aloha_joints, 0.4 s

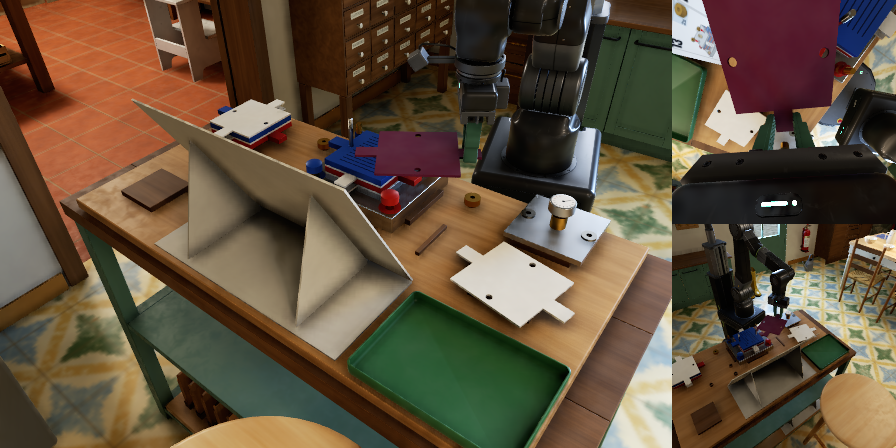R joints 3 16 90 0 74 71, 461 -91 183, 0 -1 -100, -96 -27 0, 25. Torso joints 328. Base. Camera 1228 34 645, -71 -34 -62, -39 92 -6
[0.061, 0.285, 1.567, -0.006, 1.290, 1.238, 0.22, 0.328, 0.000, 0.000, 0.000]

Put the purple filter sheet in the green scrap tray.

[-0.091, 0.441, 1.405, -0.004, 1.299, 1.763, 0.00, 0.328, 0.000, 0.000, 0.000]
